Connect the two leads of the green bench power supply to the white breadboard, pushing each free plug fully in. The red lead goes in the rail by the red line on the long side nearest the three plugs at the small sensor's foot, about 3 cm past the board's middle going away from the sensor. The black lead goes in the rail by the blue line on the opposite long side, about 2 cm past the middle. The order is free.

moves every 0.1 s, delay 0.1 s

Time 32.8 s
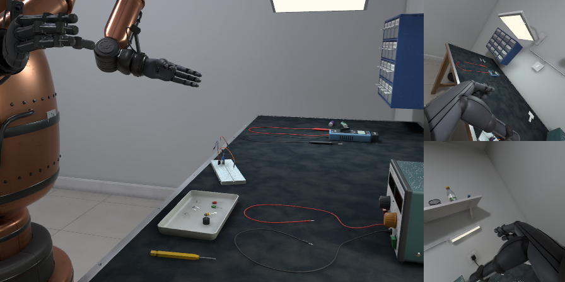C514 R456497388600504507507473404080t513490603i518589604m503590605r489590602e426462467 L483518510575515436441473424080t513510603i518411604m503411605r489410602e440448565

hold
Rm500499500
Ri498500500m500484499r500491501
Ri496500500m500463488r500464495
Ri496500500m501452468r502446473
Ri497500500m502463463r502455456
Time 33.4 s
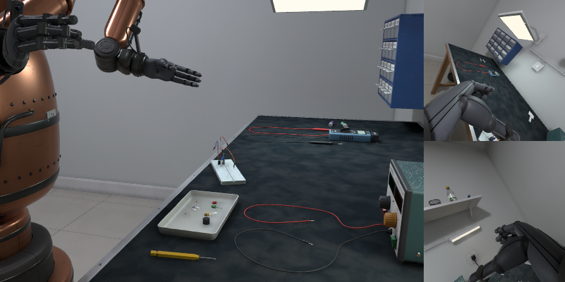C514 R456497388600504507507473404074t513490603i515589604m503564600r489568602e426462467 L483518510575515436441473424080t513510603i518411604m503411605r489410602e440448565

Rm502482472r502478459
Rr501496477
Rm500498494
Rt500501500i500499500m500500495r500500497 Lt500499500i500501500m500501500r500501500
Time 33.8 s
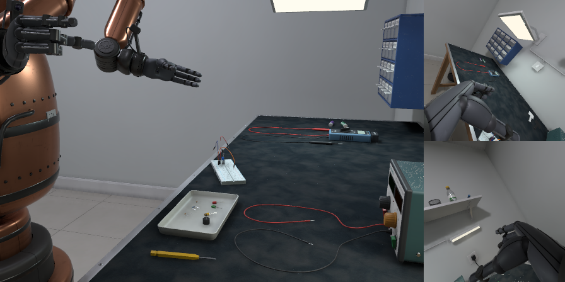C514 R456497388600504507507473404060t513490603i513589604m505536567r491534557e426462467 L483518510575515436441473424080t513510603i518411604m503411605r489410602e440448565

R503502499504502497500t500508501i499491500 L501499497502501501500t500496501i500502501r500504500
R509505498509506492500t500512496i500488495 L504497493506504502500t500485503i500508502m500505500
R515509496515511486500t500515490i500485488 L508496489510506504500t500498501i500502501m500503500r500502500
R519512495521515481500t500513487i500488487 L510495485513507505500
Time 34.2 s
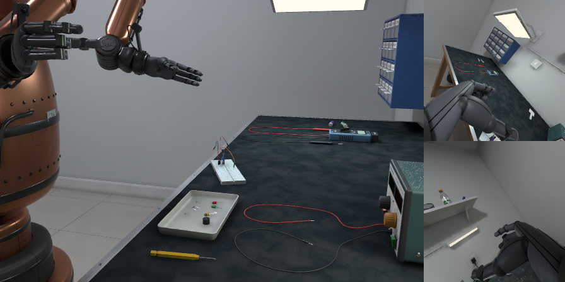C514 R458498387600495500499482402045t513499603i513577602m505537562r491534555e426460467 L484518508572521434438476425076t513503605i518416606m503413605r489414602e441445563

R520514496524516479500t500510490i500490492 L511494483515508506500t500506499
R520514498525517478500t501511494i501490497 L511494484515509506500
R519514498525518479500t501511498i501489500 L510495484514509506500
R518514500525517479500t501513499i501489500 L510495484514508505500
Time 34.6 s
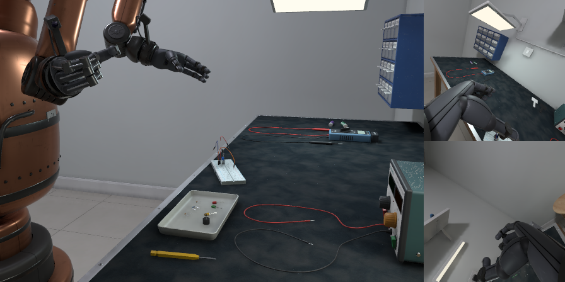C514 R467504385590469469475522406024t513513591i513564592m505537562r491534555e429450461 L489516501561541432431487429080t513507604i518414605m503414605r489413602e443434556

R518515501525517479500t500503499i500498499 L511495485514508505500
R519514502525518479500t500507497i501494496m500500498r500500498 L510495485513508505500
R519513503525518479500t500503500i500497500m500500501r501500500 L509495485513507505500
R519513504525517479500t500500499i501493499m500500499r500500499 L510495485513507505500
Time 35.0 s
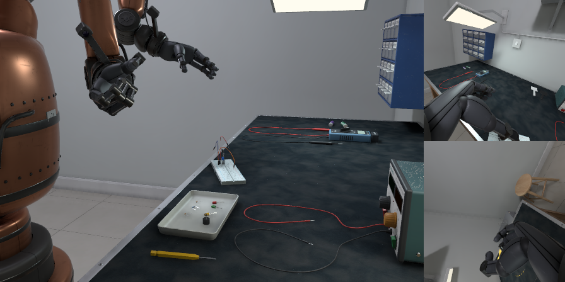C514 R474510384565462434466563430011t514522589i515556590m505537561r491534554e431444452 L493515494549559436423495436080t513507604i518414605m503414605r489413602e444424547

R520513506525517479500t501506498i502488496m500500498r500501498 L510495485512507505500
R521512507525517479500t501500500i500499500m500500501r500500501 L509495485512507505500
R522509507524517479500t501507499i501496499m500500499r500501500 L509496485512507505500
R523508508524517479500t500499502i499507504m500500502r500500502 L509496486512507505500
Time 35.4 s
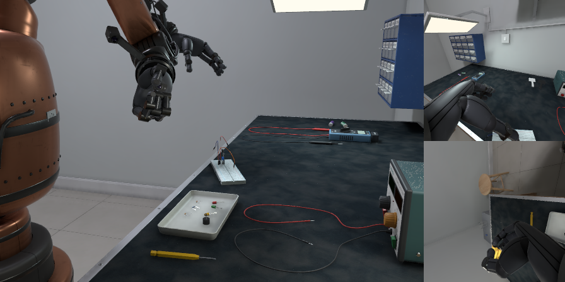C514 R482516386533476409478592468004t515526589i516548589m505536561r492534554e433442442 L497514488538573443417500445080t513507604i518414605m503414605r489413602e444417538

R525507508524517479500i499505502r500500501 L509496486512507505500
R526506509524516478500 L508495485512507504500
R527504509524516478500t500498501 L508496486512507504500
R528501509524517478500 L509496486512507505500
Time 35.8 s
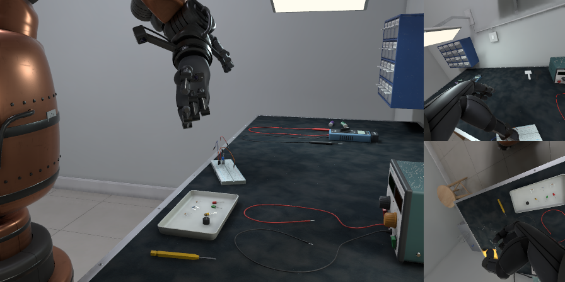C514 R492520390504506400507600506007t515526590i515554591m505536562r492534555e434443432 L500513482527585454411503454080t513507604i518414605m503414605r489413602e443412529

R529499508524517477500t500499500 L509496486512507505500
R530497507524516476500 L508496486512506504500
R531494506524516476500 L508496486512506504500
R531492505523516476500 L508496485511507505500
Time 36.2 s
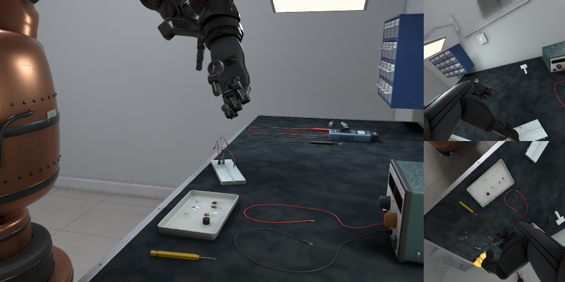C514 R505521395487543411545583533008t515525590i515554592m505536562r492534555e434445424 L504511476517593468407504464080t513507604i518414605m503414605r489413602e442408518

R531490504523516476500 L508497485511507505500
R532487503523516476500 L508497486512506504500
R532484500522516475500 L508496486512506504500
R530482498522515475500 L508496486511507504500
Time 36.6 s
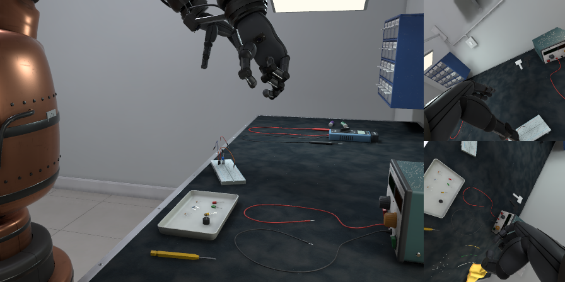C514 R521516397490578438582541539008t515525590i515554592m505536562r492534555e434446415 L508510470507599485403503475080t513507604i518414605m503414605r489413602e440407502

R526482497520513477500 L507497488510506504500
R521484497516511481500 L506498491508505503500
R516487498512508486500 L504499492506504502500
R511490498508506490500 L502499495505503502500
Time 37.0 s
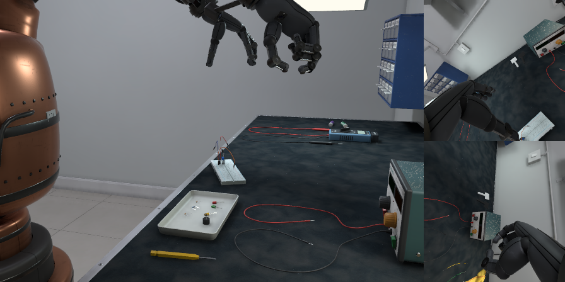C514 R531510397506592460595507530008t515525590i515554592m505536562r492534555e432444410 L511509465501600497401501484080t513507604i518414605m503414605r489413602e441409496

R506494498505504493500 L501499497
hold
hold
hold
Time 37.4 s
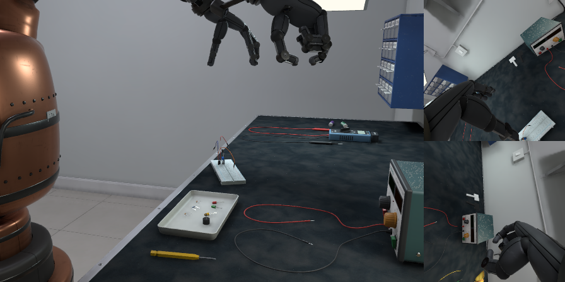C514 R533509396510593464597500526008t515525590i515554592m505536562r492534555e432443409 L511509464500600500401500485080t513507604i518414605m503414605r489413602e441409496

R500501500 L499501500
R500505500e500507499 L499505500e500505500
R500510500e500512498 L500510500e500511500
R499516500e500516499 L500515501e500516500
R500519500e500519500 L500519500e500519500
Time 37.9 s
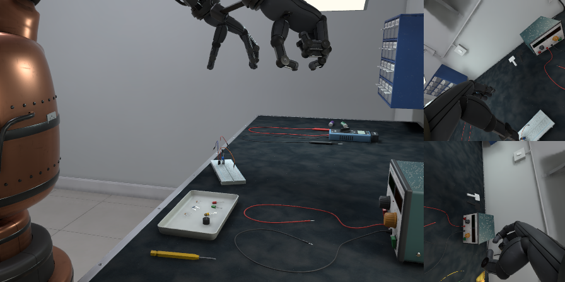C514 R533511396510593464596500526008t515525590i515554592m505536562r492534555e432446408 L511512464500600500401500485080t513507604i518414605m503414605r489413602e441412496

R500523500e501523501 L499524500e501522498
R500523500e500522500 L500523500e501522498
R499521500e500520500 L500520500e500520500
R499521500e500520500 L500520500e500521500
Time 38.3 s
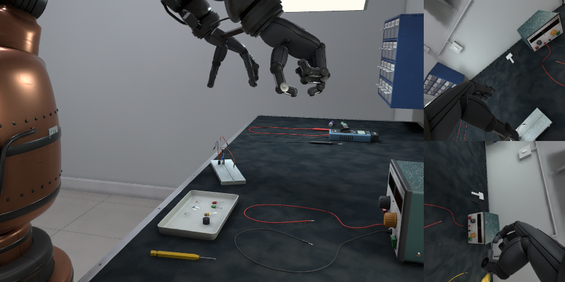C514 R533522396510593464596500526008t515525590i515554592m505536562r492534555e432458408 L511523464500600500401500485080t513507604i518414605m503414605r489413602e442423495

R500520501e500521500 L499521501e500521500
R500520500e500521500 L500521500e500521500
R500521500e500521500 L500521500e500521500
R499520500e500520500 L499519500e500520500
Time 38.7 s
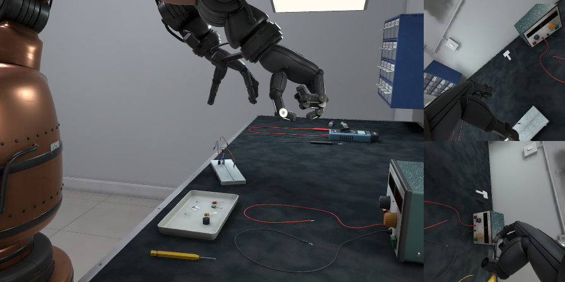C514 R533530396510593464596500526008t515525590i515554592m505536562r492534555e432465408 L511531464500600500401500485080t513507604i518414605m503414605r489413602e442430495

R499520500e500520500 L499519501e500520500
R500518500e500520500 L500519500e500520501
R500519500e500521500 L500520500e500521500
R500520500e500521500 L500520500e500521500
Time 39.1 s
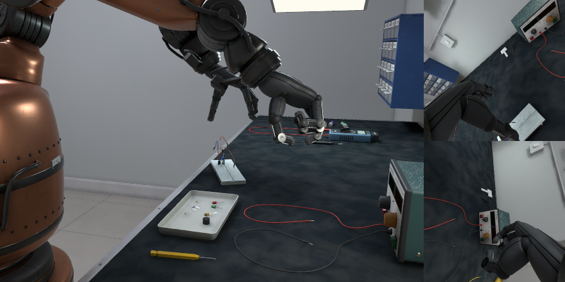C514 R533539396510593464596500526008t515525590i515554592m505536562r492534555e432474408 L511540465500600500401500485080t513507604i518414605m503414605r489413602e442439495

R499520500e500521500 L499520500e500521500
R499521500e500521500 L500520500e500521500
R500521500e500522500 L500521500e500521500
R500520501e500521500 L500520500e500521500
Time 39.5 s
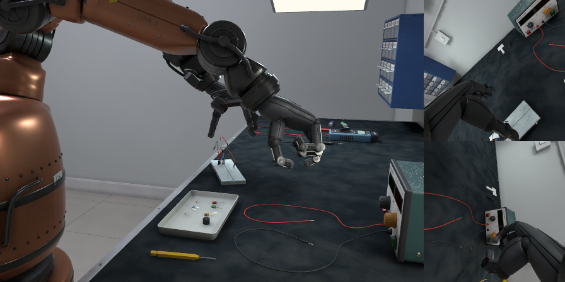C514 R533548396510593464596500526008t515525590i515554592m505536562r492534555e432483408 L511549465500600500401500485080t513507604i518414605m503414605r489413602e442448495

R500520500e500521500 L499521500e500521500
R500520500e500521500 L499520500e500521500
R499519500e500519500 L500518500e500520501
R499514500e499517500 L500514500e498517502
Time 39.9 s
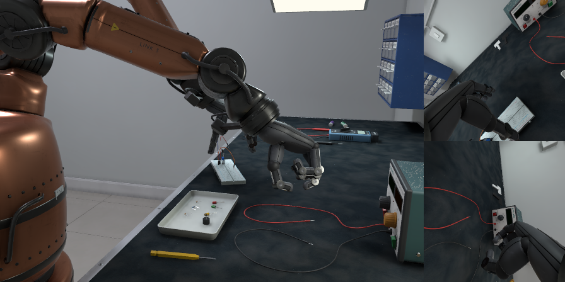C514 R533558396510593464596500526008t515525590i515554592m505536562r492534555e432492408 L511558464500600500401500485080t513507604i518414605m503414605r489413602e442458495

R500508500e499511500 L500508501e498511502
Re500505500 L499503500
hold
hold
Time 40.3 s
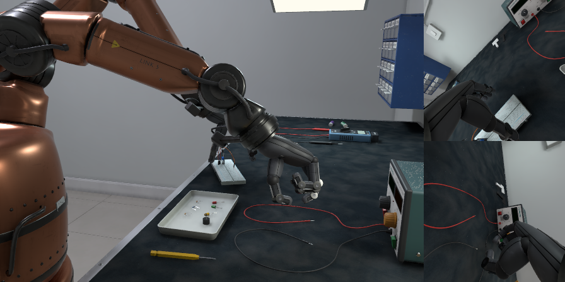C514 R533562396510593464596500526008t515525590i515554592m505536562r492534555e432497408 L511562465500600499401500485080t513507604i518414605m503414605r489413602e441462496

hold
hold
L498507497
L495513494
